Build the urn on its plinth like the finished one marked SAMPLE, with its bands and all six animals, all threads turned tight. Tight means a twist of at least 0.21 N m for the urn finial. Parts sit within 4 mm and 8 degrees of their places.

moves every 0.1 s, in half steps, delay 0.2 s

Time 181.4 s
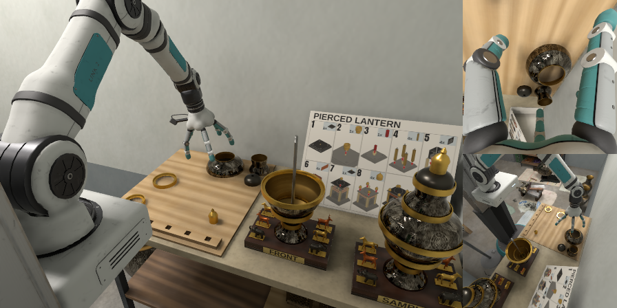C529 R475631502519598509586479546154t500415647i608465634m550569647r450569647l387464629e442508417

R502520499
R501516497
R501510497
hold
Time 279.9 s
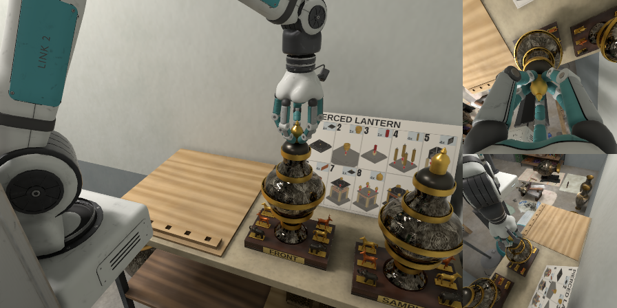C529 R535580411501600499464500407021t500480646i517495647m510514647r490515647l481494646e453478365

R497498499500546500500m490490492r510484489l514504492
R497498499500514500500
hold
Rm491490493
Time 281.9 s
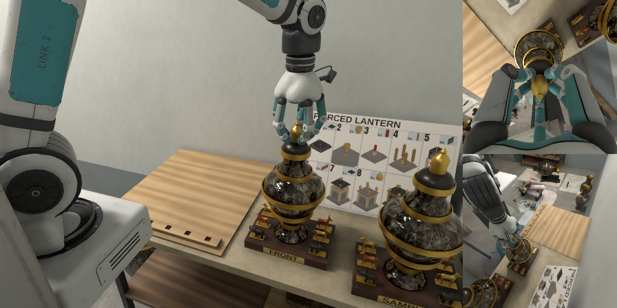C529 R535580411501600499481499402035t500474647i524493646m515520646r485521647l476492647e453478365

R499498498499394503500
R499498498498394501500
R497498499500392500500
R497498499501392502500
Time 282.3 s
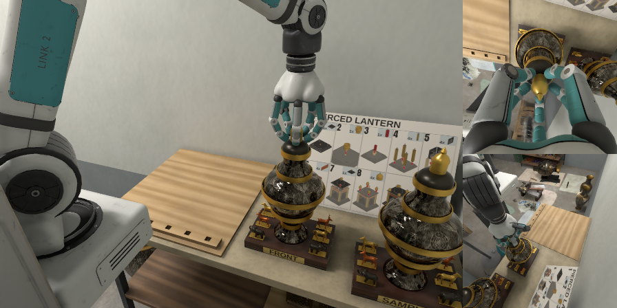C529 R535580411500600499556499417035t500474647i525493646m515520646r485520647l476492647e453478365

R499498498501394502500
R501498497500394500500
R499498498500394500500
R499498498499394503500
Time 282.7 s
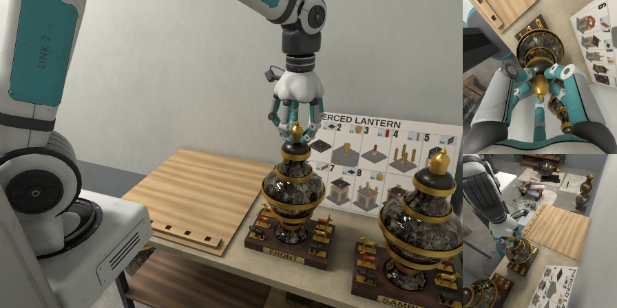C529 R535580411501600499598499481035t500474647i525493646m515520646r485520647l476492647e453478365

R499498498499394503500
R498500496500394500500
R496500497500394500500
R497498499500394500500
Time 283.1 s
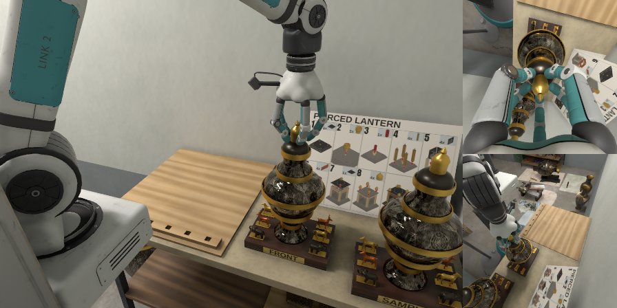C529 R535580411500600499583500555035t500474647i525493646m515520646r485520647l476492647e453478365

R499496498501394502500
R499498498499394503500
R499498498498392501500
R499498498500392500500
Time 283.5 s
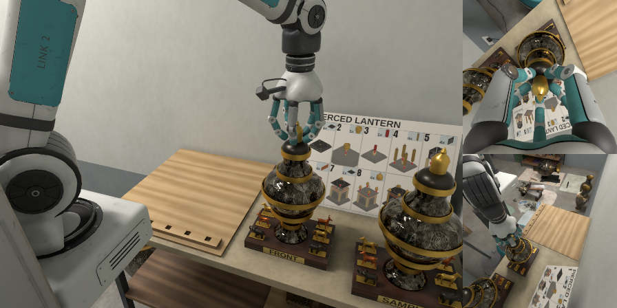C529 R535580411500600499520501598035t500474647i525493646m515520646r485520647l476492647e453478365

R499498498500394500500
R499498498501394502500
R499498498501394502500
R498498496500394500500
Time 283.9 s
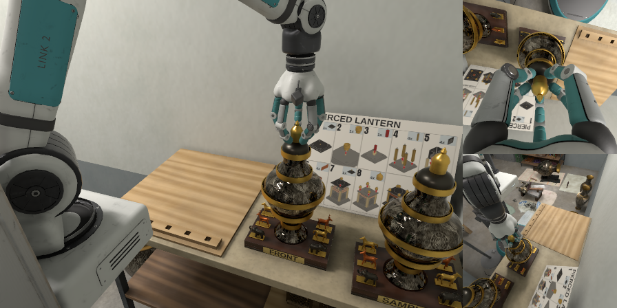C529 R535579411500600499445501583035t500474647i525493646m515520646r485520647l476492647e453478365

R496498497500394500500
R497498499500394500500
R499498498500394500500
R499500498500400500500t500502500i499500501m499499501r502498500l502501500
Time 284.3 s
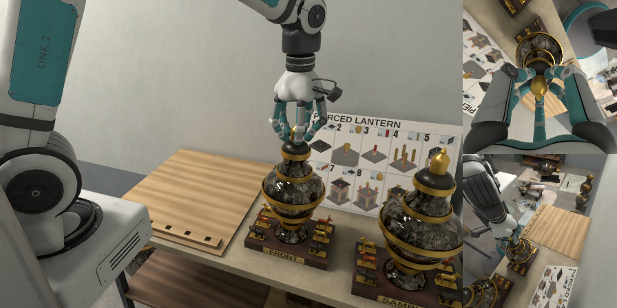C529 R535579411500600499402501520035t500474647i525493646m515520646r485520647l476492647e453478365

R499498498500436500500t500506500i496501501m497497501r504496500l505502500
R499498498i495501500m497496500r504495500l505502500
R499498498500496500500t500506500i494502500m496495500r504495500l506502500
Rt500501499i494502499m496495499r504495499l501500499
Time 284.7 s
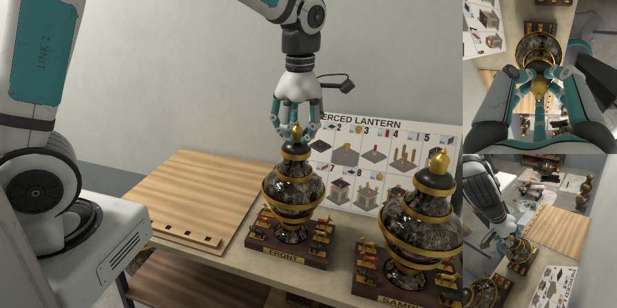C529 R535579411501600499404500473028t500479647i522493647m513518647r487518647l479493647e452478365

Rt500500499i494502500m497495500r501499499l501500499
Rt500503499i498501499m498498499r502497498l504501498
Rt500508497i493502496m496494496r505492495l510503496
Rt500511495i489503493m494491493r508488493l514505493
Rl514504494
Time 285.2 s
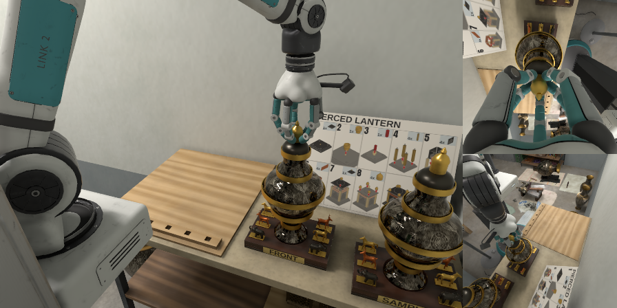C529 R535579411501600499404500472024t500479647i518494648m511515648r488516647l479493647e453478365

R498498496500508500500r508489494l513504494
R498498496500544500500t500509496
R498498496500582500500m493492495
R498498496500602500500t500510495i488505494m491491494r507488493l514503493
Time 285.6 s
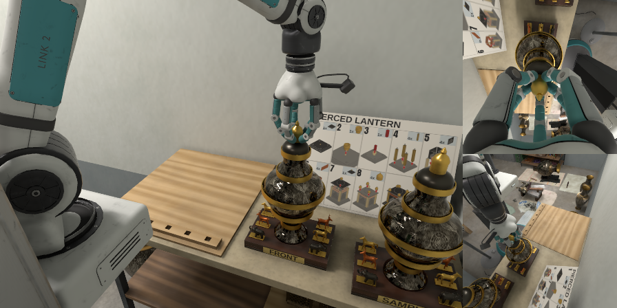C529 R535580411500600499402500478022t500480647i518494646m511514646r489516647l481495647e453478365

R498498496499606498500t500512494i486506492m490489492r508486491l516503492
R498498496499608498500m489488492r509485491l517503491
R498498496500608500500
R500498496500606500500
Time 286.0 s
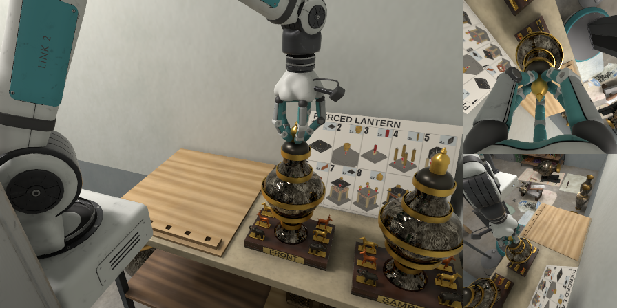C529 R535580411500600499413501549021t500481647i518494646m511515646r489516647l481495647e453478365

R500498496499606498500
R498498496499608498500
R498498496499608498500
R498498496500606500500
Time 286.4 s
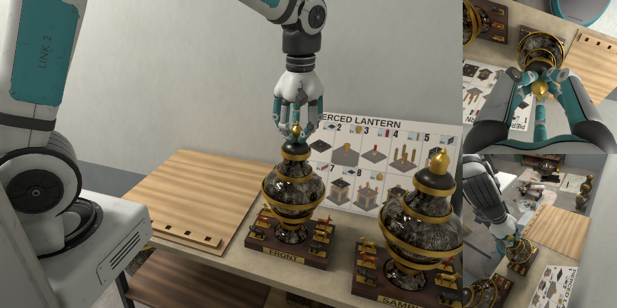C529 R535580411500600499473501596021t500481647i518494646m511515647r490516647l481495647e453478365

R497498495502606499500r508484491
R497498495501606497500
R497498495499608498500
R498498496500608500500
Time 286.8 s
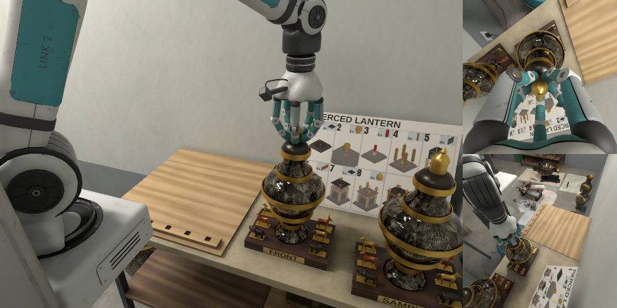C529 R535580411501600500549500587022t500481647i518495646m511515647r490516647l481495647e452478365

R498498496500606500500
R497498495500606500500
R497498495500606500500
R497498495500608500500
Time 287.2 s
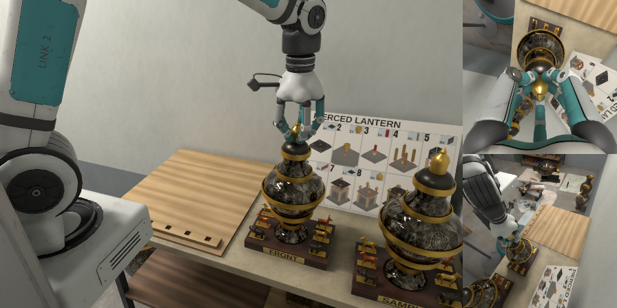C529 R535580411500600499596500527021t500481647i518495646m511515647r490516647l482495647e453478365

R497498495499608498500m488488491l516502492
R497498495499606498500
R498498496500606500500
R498498496500608500500
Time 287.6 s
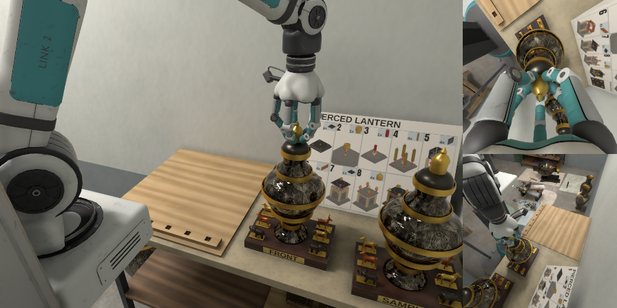C529 R535580411501600499587499451021t500481647i518494646m511515647r490516647l482495647e453478365

R498498496499608498500
R496498497499606498500
R496498497501606497500
R498498496502606499500
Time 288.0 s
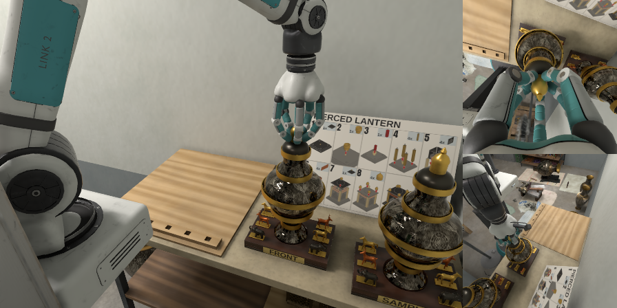C529 R535580411500600499527499404021t500481647i518494646m511515647r490515647l482494647e453478365

R498498496500606500500
R498498496500606500500
R498498496499580498500
R498498496499538498500
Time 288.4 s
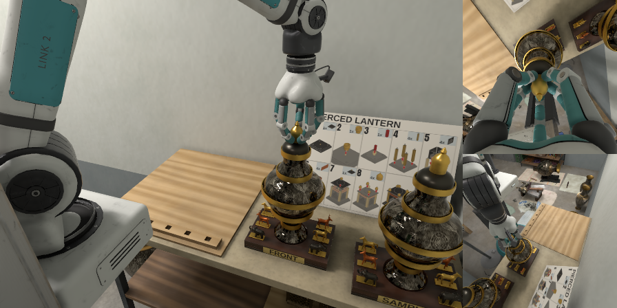C529 R535580411500600499452499412021t500481647i518494646m511514647r489515647l481494647e453478365

hold
Ri486506491m489489491r507485491
Ri486506492m489490492l516503492
Rt500505498i493503497m495495497r503493497l508502497
